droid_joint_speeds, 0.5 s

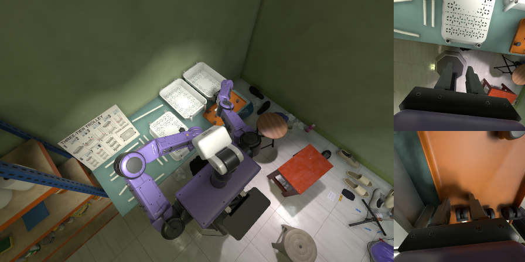R joints 73 17 -65 39 -116 83 2, 507 -576 21, -1 11 -99, -100 -9 0, 44. L joints 130 -1 70 115 -47 -71 -58, 308 -79 276, 16 0 -99, -3 -100 -1, 33. Torso joints 826. Base. Camera 1 140 1259, 34 -28 -90, -68 -74 -2

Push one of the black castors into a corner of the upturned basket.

[0.06, -0.20, 0.03, 0.29, 0.05, -0.07, -0.07, 0.53, 0.00, -0.01, 0.00, 0.00, 0.00, 0.00, 0.00, 0.65, 0.000, 0.000, 0.000, 0.000]
